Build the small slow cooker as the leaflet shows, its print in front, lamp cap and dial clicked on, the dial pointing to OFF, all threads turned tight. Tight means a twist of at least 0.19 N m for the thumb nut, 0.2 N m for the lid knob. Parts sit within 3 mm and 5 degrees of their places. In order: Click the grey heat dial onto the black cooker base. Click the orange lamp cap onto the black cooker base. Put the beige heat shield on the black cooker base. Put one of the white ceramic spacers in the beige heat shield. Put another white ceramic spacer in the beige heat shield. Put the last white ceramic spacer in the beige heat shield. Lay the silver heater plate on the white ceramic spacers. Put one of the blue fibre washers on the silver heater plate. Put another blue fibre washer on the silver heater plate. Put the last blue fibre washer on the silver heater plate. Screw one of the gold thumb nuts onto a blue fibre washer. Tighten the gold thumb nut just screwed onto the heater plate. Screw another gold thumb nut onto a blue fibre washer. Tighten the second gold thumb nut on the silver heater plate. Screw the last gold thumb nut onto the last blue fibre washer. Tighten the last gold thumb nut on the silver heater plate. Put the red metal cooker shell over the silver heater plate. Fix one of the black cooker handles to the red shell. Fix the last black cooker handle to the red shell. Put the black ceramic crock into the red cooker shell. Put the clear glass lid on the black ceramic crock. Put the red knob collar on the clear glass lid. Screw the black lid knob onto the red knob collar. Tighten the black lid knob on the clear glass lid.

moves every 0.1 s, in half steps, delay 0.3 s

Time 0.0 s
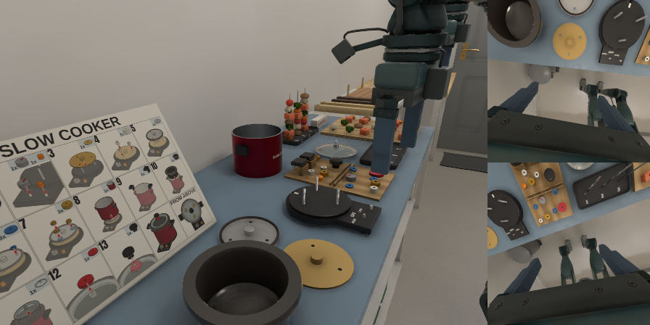C523 R610535433500600500566500575110e673490474 L551546350500600501566500575110e592493286

hold
B504498499
B515493496
B530486493
B543481490
B550477488
B552476487
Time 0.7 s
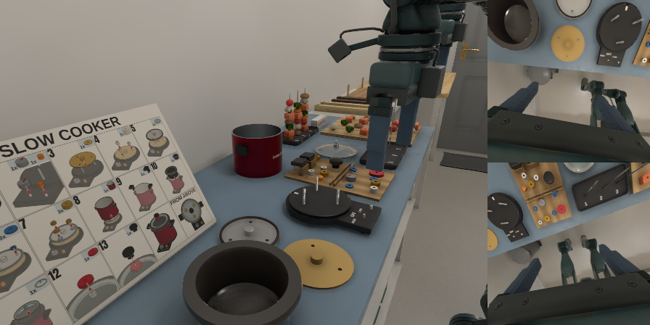C523 R609534439499600500567500574110e671490480 L548546356499600501567499574110e588493293

B548478488
B539482490
B525488494
B510495498
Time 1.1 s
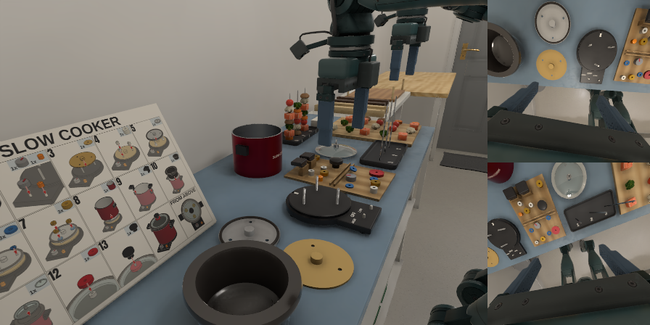C523 R601535467500600500570501572110e666490503 L537546387500600501570500571110e576493318

hold
hold
hold
hold
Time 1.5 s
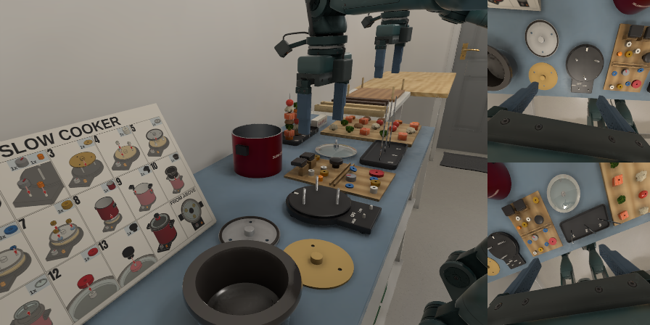C523 R600535472500600500570501571110e664491510 L536546392500600501570500571110e573493326

hold
hold
hold
hold
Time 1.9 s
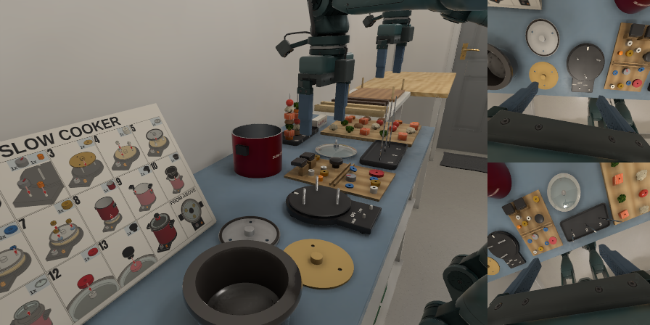C523 R600535472500600500570500571110e664490509 L536546392500600501570500571110e573493326

L501502497502498499500
L500506493502494499500
L501510490503492498500e504514488
L501512487504490495500e506516484
L503516486506488494500e503524486
L504520488506486494500e504532483
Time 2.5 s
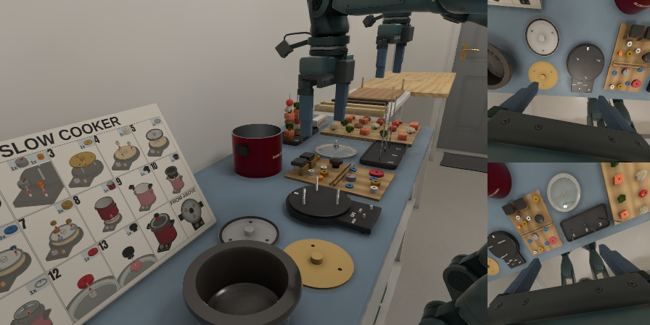C523 R600535472500600500570500571110e664490509 L536547391501600502568498573110e573495324

L506524491507486493500e502538484
L509528496509486492500e502542484
L513532501510486489500e498546489
L515534509510488489500e496552493
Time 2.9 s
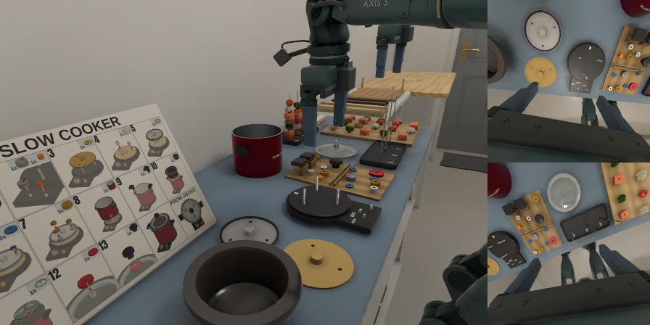C523 R600535472500600500570500571110e664491509 L536551389504600506561492579110e574502321

L518536520508490487500e493552497
L522536531508492487500e488554503
L526536540508494487500e484558513
L528532551508496487500e478558521
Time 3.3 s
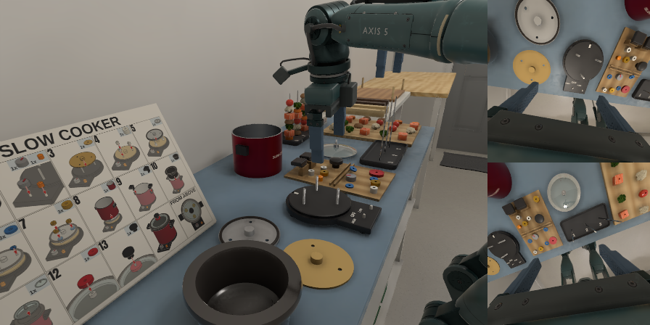C523 R600535472499600500570500571110e664490509 L539557390511598514553482583110e573512319

L531528559507500488500e476554530
L534520566505504490500e471544540
L537516571503506491500e469540548
L537508576501508494500e469530551
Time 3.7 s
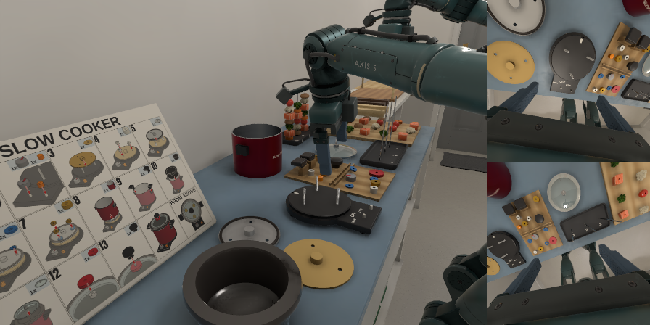C523 R600535472500600500570500571110e664490509 L546565400521596521547472584110e569524323

L539504575501510497500e467518560
L541498574497512499500e467508562
L540494569495512503500e469502566
L537488564494512506500e472494566
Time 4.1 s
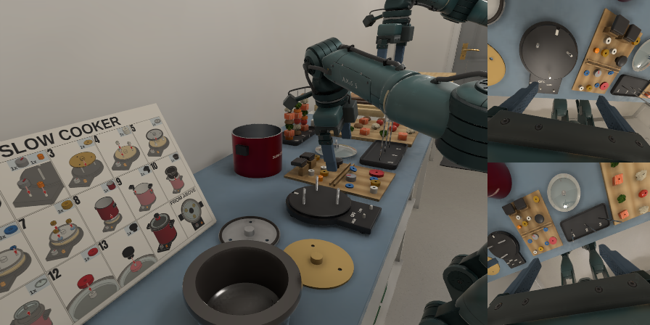C523 R600535472500600500570500571110e664490509 L554567416526594521550468580110e563531335

L535486558494512509500e474480562
L533486550493512512500e478474557
L529484545493510514500e482472560
L524484537491510515500e486470555
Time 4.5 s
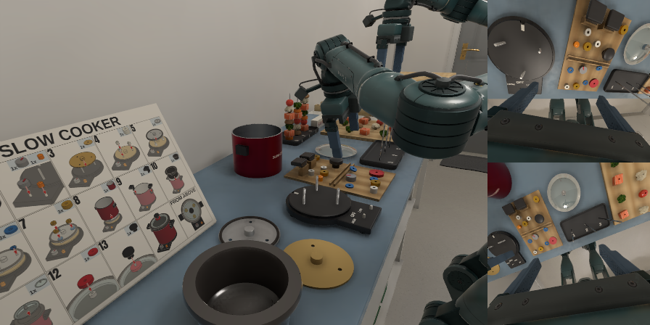C523 R600535472500600500570500571110e664491509 L561566428525596515558473577110e556529349

L520484530491508515500e488460548
L515486526494506516500e492464543
Re500502500 L511488521494506516500e495466537
L508488516493504514500e497466533
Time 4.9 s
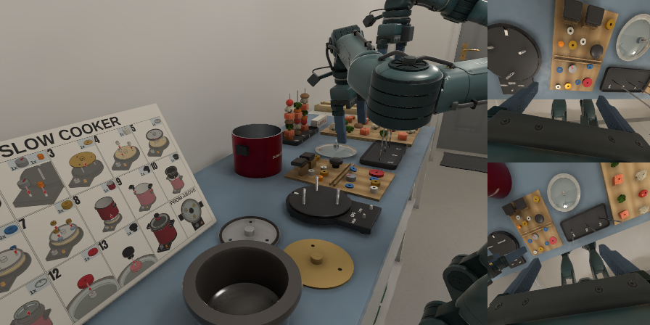C523 R600535472500600500570500571110e664490509 L567562437516599507566484574110e553522361

L505490511493504512500e498474523
L503492508497502509500e500478519
L503494505497502507500e500480512
L502496503
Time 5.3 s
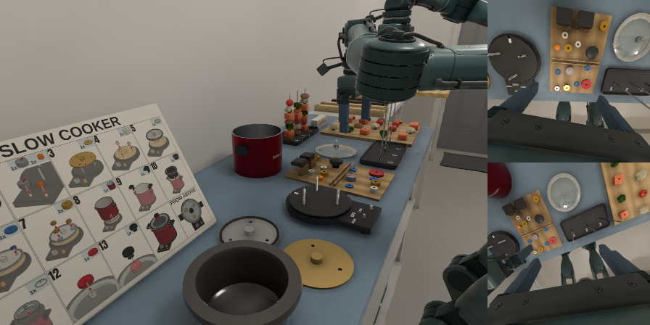C523 R600535472500600500570500571110e664491509 L570560442505600502570496572110e552515368

L501498502499500503500
hold
L500500500
hold
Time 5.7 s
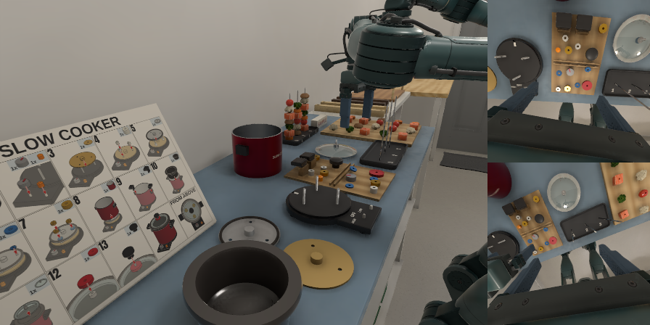C523 R600535472500600500570500571110e664491509 L570559443500600500570500571110e552513370

L500500500500500500460
L500510500500496500460
L500526500500490500460
L499550498500482500460
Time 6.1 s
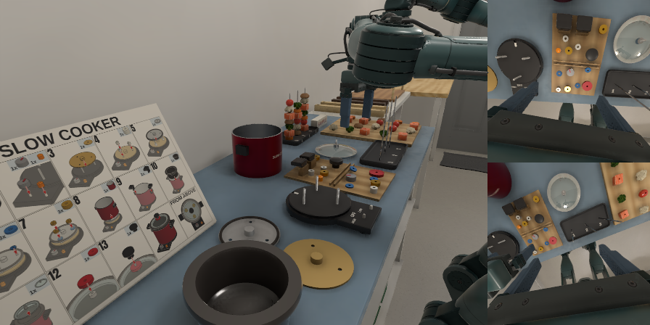C523 R600535472500600500570500571110e664491509 L570559443500600500570500571109e552513370

L499570498500476500460
L500584500500470500460
L500590500500468500466
L500590500500468500500
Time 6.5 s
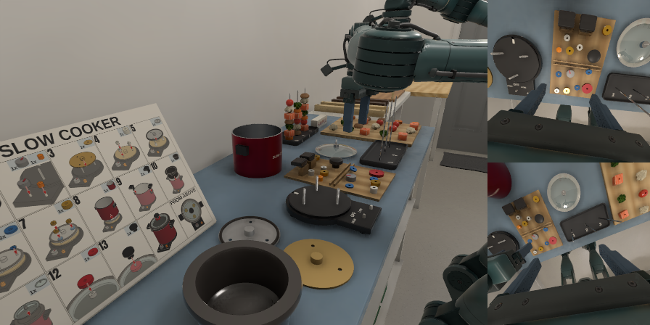C523 R600535472500600500570500571110e664491509 L570566443500600500563500577073e552517369

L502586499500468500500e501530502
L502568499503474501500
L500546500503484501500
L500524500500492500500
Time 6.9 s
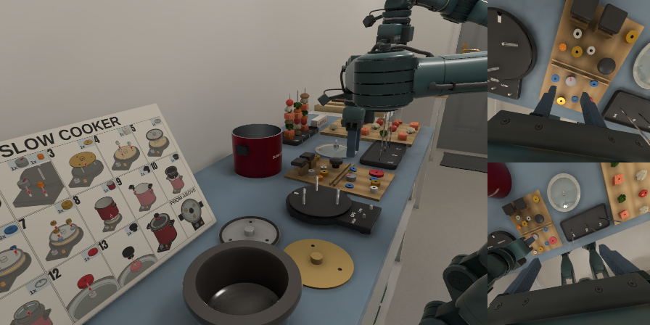C523 R600535472500600500570500571110e664491509 L570587443501600499541500591035e552525370

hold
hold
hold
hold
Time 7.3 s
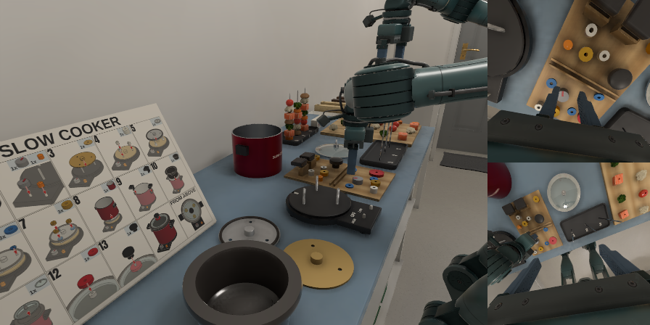C523 R600535472500600500570500571110e664491509 L570594443501600500534500594035e552527370

L509500485
L518500469500498500500
L523500461
L521500467500498500500
L513500480
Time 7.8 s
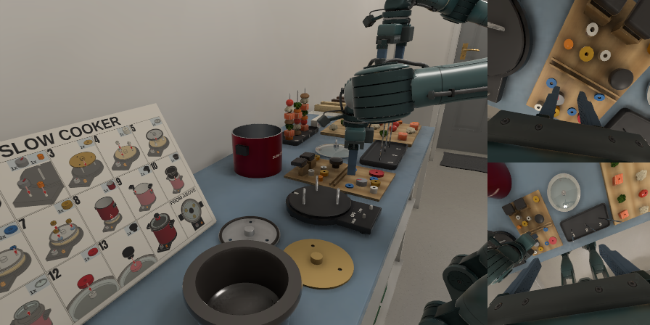C523 R600535472500600500570500571110e664491509 L571594441500600500533500594035e553527367

hold
hold
hold
L503512505
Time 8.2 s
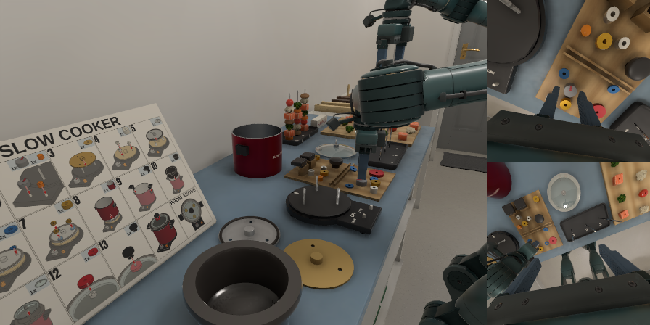C523 R600535472500600500570500571110e664491509 L575593435500600500532500595035e553527363

L505524508500502500500
L506530506
L501526502
L500516500
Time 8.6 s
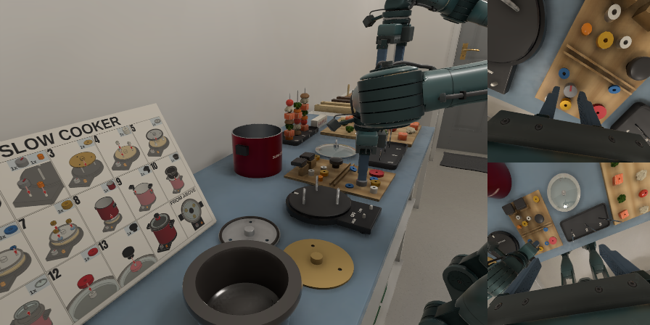C523 R600535472500600500570500571110e664491509 L576596436501600500533500595035e553528365

L500506500
hold
L500500500500500500465
hold
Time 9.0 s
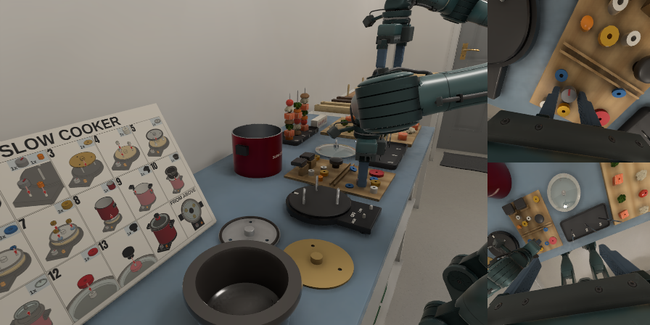C523 R600535472500600500570500571110e664491509 L576600436500600500533500594035e553530365

hold
hold
hold
hold
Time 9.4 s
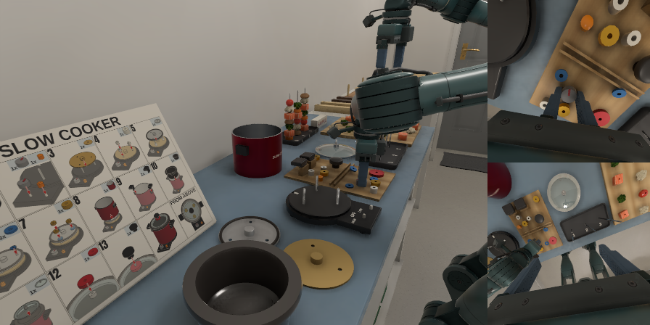C523 R600535472500600500570500571110e664491509 L576600436500600500533500594027e553530365

L500482500
L498464494
L490458466500508500500
L480464432500518500500e510472424
L473478410502524499500e521474400
L470492403501526497500
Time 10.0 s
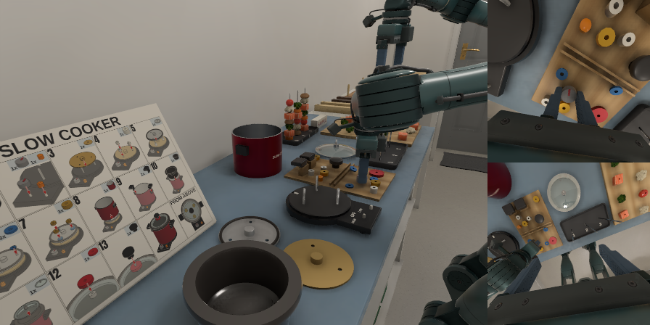C523 R600535472500600500570500571110e664491509 L575595435500600500534500594027e553528362

L469498401499526498500
L469498401500526500500
L470500403500526500500
L471500407499524498500
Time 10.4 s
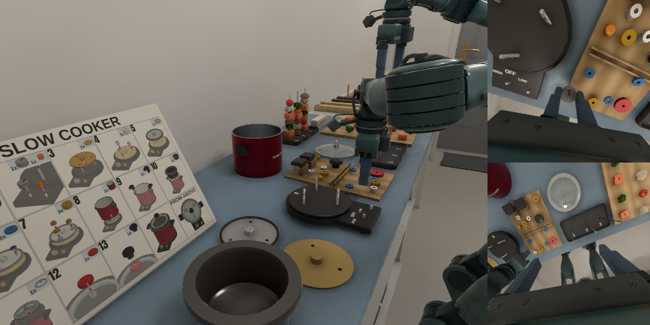C523 R600535472500600500570500571110e664491509 L569591416501600501550499587027e559523339

L478500429499518498500
L484500453500512500500
L493500478
L497500492498502501500
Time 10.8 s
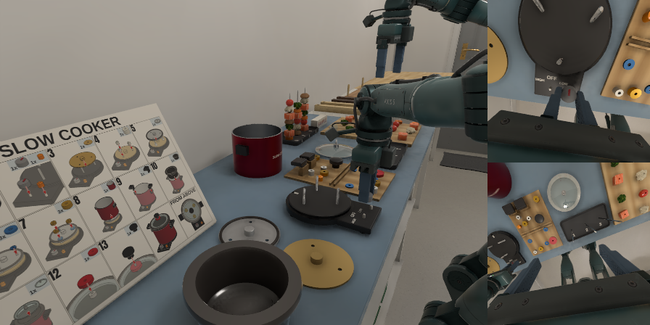C523 R600535472500600500570500571110e664491509 L562591396501600501564499577027e571521321

hold
hold
L497508499500502500500
L494518499
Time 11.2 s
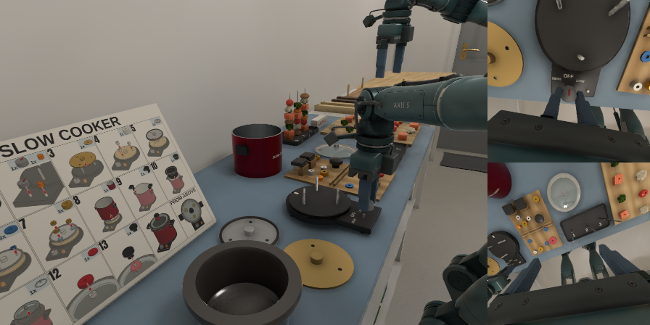C523 R600535472500600500570500571110e664491509 L561591392500600500567500574027e573520319

L496522498
L497518499
L500516500
L500514500
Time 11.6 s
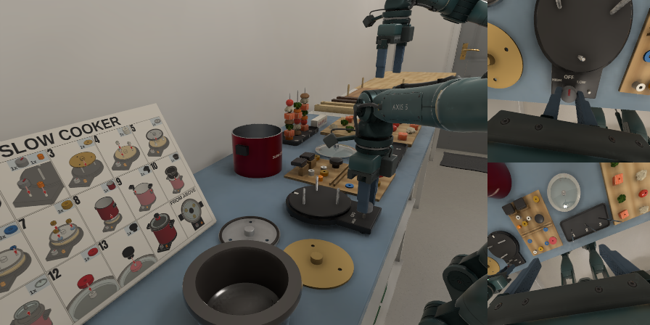C523 R600535472500600500570500571110e664491509 L560593391500600500568500573027e573520319

L500510500
hold
hold
L500506500
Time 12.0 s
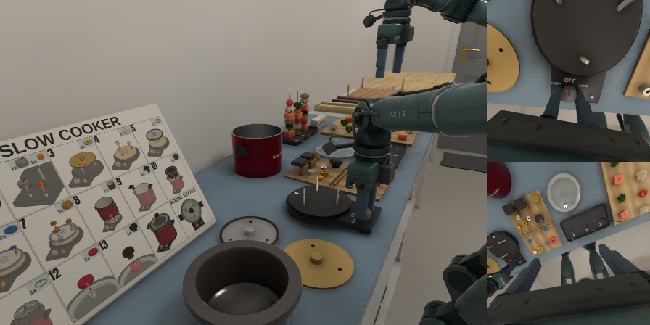C523 R600535472500600500570500571110e664491509 L560596391500600500568500574027e572521320

L500510500
L500512500499500498500
L500516500
hold
L500518500500500500500
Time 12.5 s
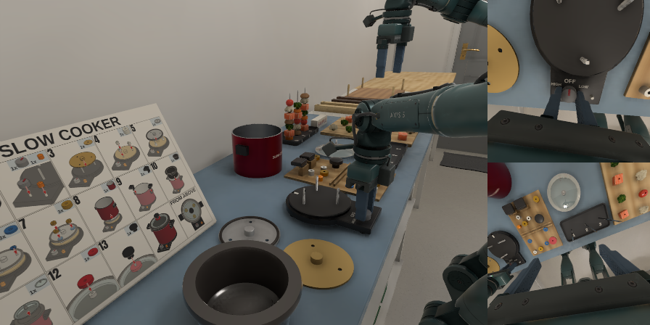C523 R600534472499600500570500571110e664491509 L560596391500600500568500574027e572521320

hold
L500520500
L500522500
L500524500
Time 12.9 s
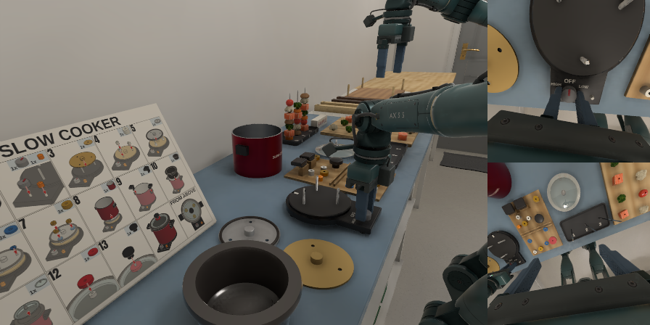C523 R600535472499600500570501571110e664491509 L560597391500600499568501574027e572521320

hold
L500526500
L500528500
hold
L500528500
L500526500
L500520500
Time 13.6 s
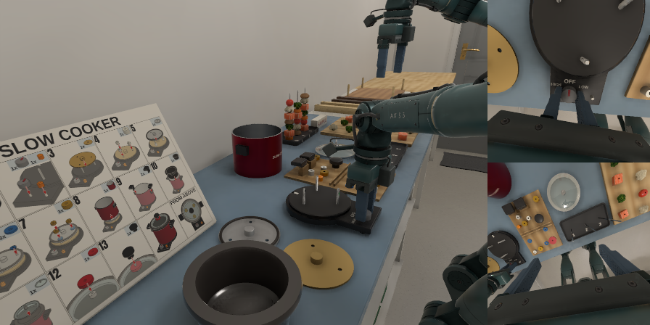C523 R600535472499600500570501571110e664491509 L560597391499600500568501573027e572521320

L500514500
L500510500
L500506500
L500502500
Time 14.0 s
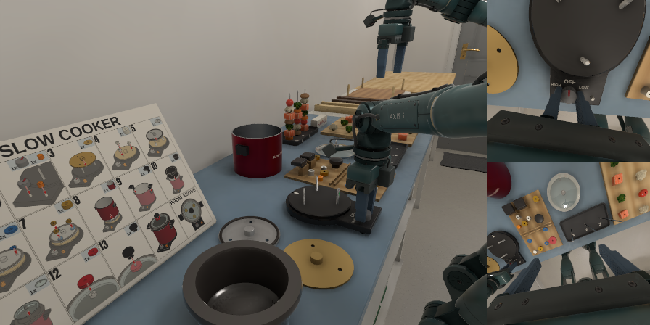C523 R600535472499600500570500571110e664491509 L560597391500600500568501573027e572521320

hold
L500500500
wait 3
L500498500
L500496500
L500494500
hold
hold
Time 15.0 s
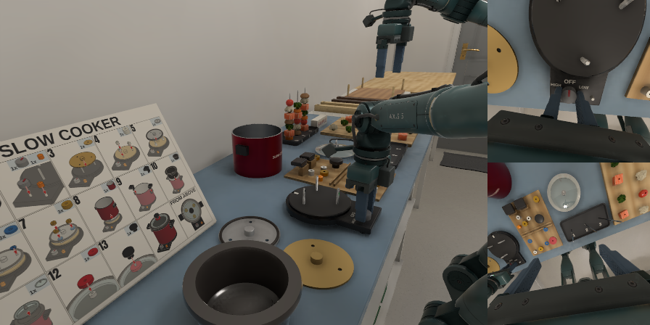C523 R600535472500600500570500571110e664491509 L560597391500600499568501573027e572521320

hold
L501502502
L501504502500500500510
L500502500500500500508
hold
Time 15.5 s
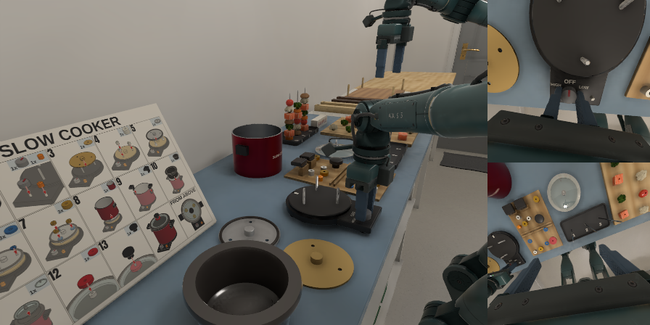C523 R600535472500600500570500571110e664491509 L560597391500600499568501574027e572521320

hold
hold
L500502500
hold
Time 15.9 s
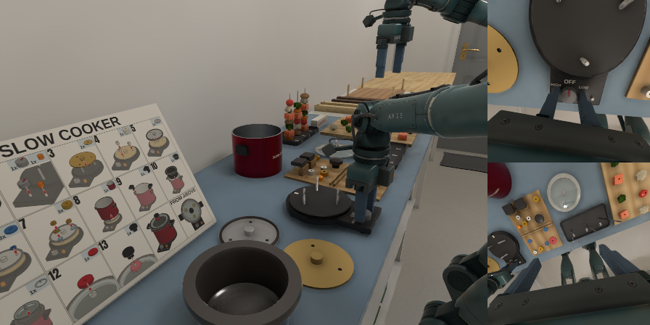C523 R600535472500600500570500571110e664491509 L560597391500600499568501574035e572521320

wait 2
L500484500
L499464503
L496440517
L492430536502504499488
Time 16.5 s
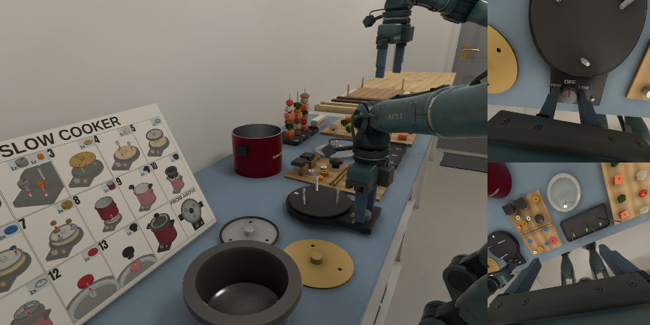C523 R600535472500600500570500571110e664491509 L560596391500600499568501574035e572521320

L487442564502522499500
L482466583500538500500e444500575
L478486595500542500500e440498591
L476494599500538500500
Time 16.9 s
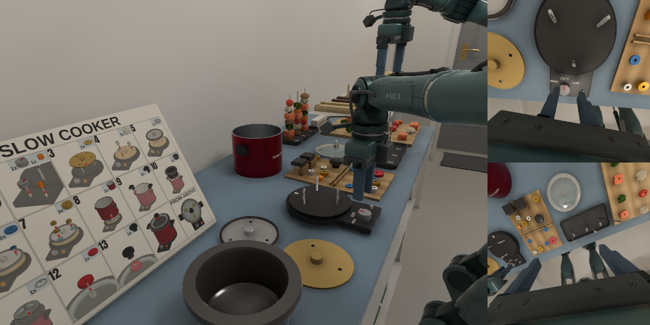C523 R600535472500600500570500571110e664491509 L559583399500600500572500569024e568521324

L479500600500538500500
L479500600501538502500
L478504598501538502500
L478512595503538501500
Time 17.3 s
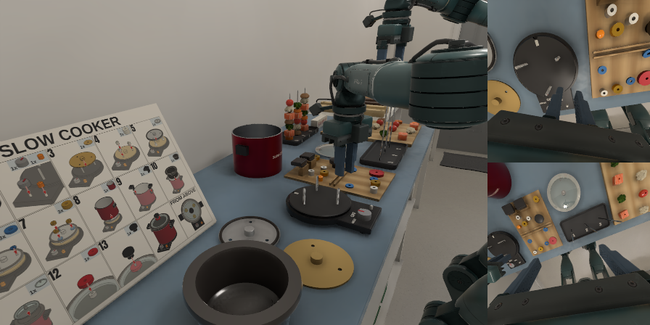C523 R600535472500600500570500571110e664491509 L554581422501600499591500542023e557521345

L482532583503532501500
L484550567501524502500
L490550540
L496540517500504500500e500512519
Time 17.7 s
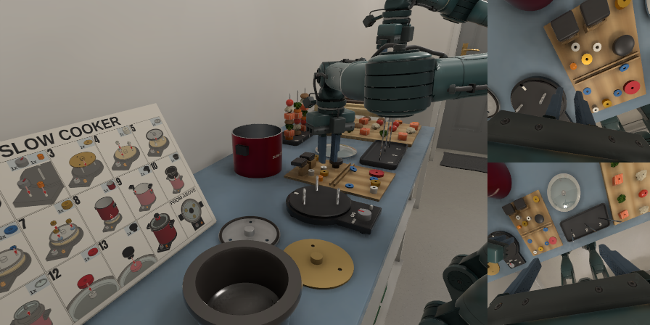C523 R600535472500600500570500571110e664491509 L551584439501600500598499520023e553523364

L499522503e500502507
hold
hold
L499500498
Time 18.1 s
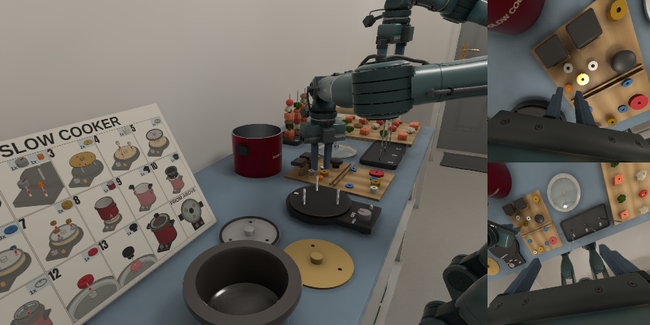C523 R600535472500600500570500571110e664490509 L550593445501600500599499514023e552526371

hold
hold
hold
L501500497
hold
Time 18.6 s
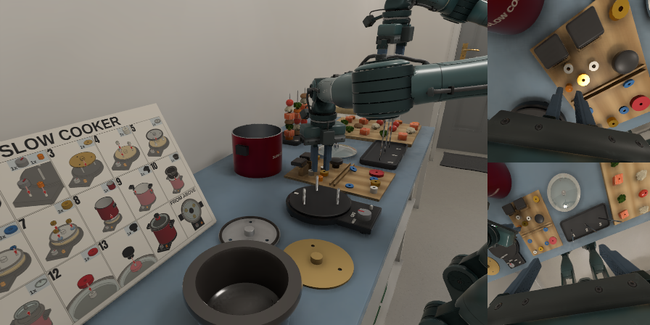C523 R600535472500600500570500571110e664491509 L549593445500600500599500514023e552526370

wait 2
L501508502
L501516502
L501524502
L501528502
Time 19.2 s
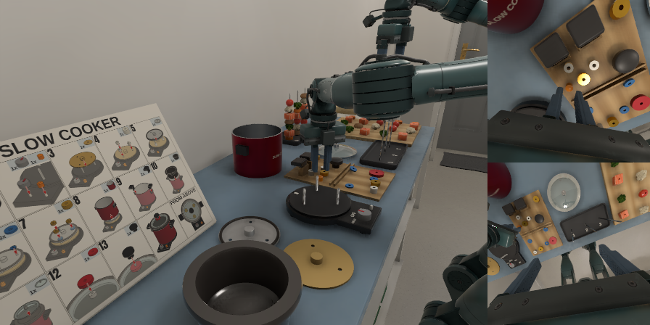C523 R600535472500600500570500571110e664491509 L549593444500600500599500514023e552526370

L500526500
L500518500
L500508500
hold
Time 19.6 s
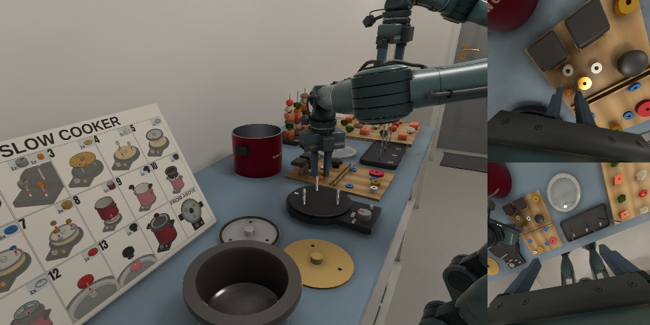C523 R600535472500600500570500571110e664491509 L550599445501600500599499515023e553528371

hold
L500500500500500500477
hold
hold
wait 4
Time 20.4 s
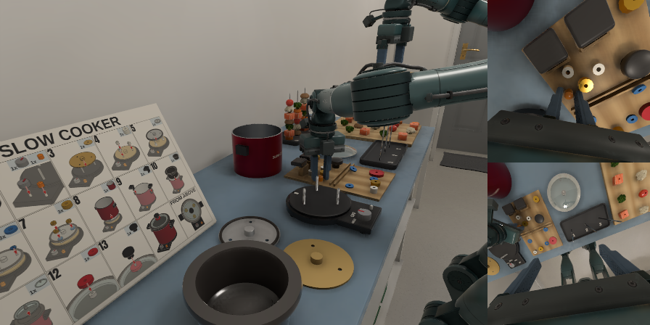C523 R600535472500600500570500571110e664491509 L550600445501600500599499514023e553529371

hold
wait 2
L502480499
L503460493
L513446468
